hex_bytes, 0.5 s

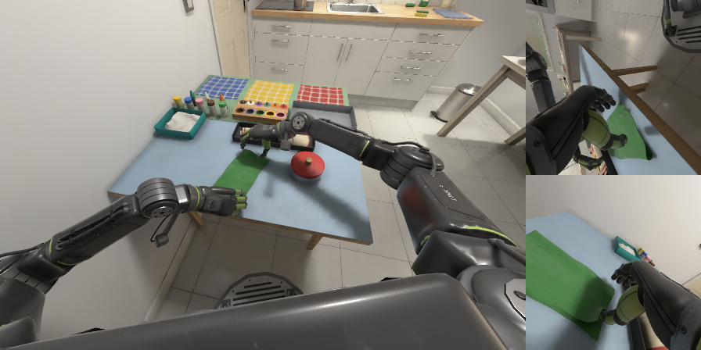R -39 481 491, -34 94 6, -88 -34 34, 67, tips 15 6 124, 21 88 125, 4 88 125, -12 88 122, -27 90 109. L -111 481 273, 2 73 68, -94 -21 26, 63, tips 15 -8 124, 21 -85 125, 4 -86 125, -12 -86 121, -27 -88 109. Base. Camera 518, 0 79 61, 100 0 0

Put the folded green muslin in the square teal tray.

7C98017F18008008004CA8008008008008008008008008008008008008008008007CE80D7BC7F28437AC1EA80388F8087FF76780080177A8067FE7638037FF79C7DA800800800
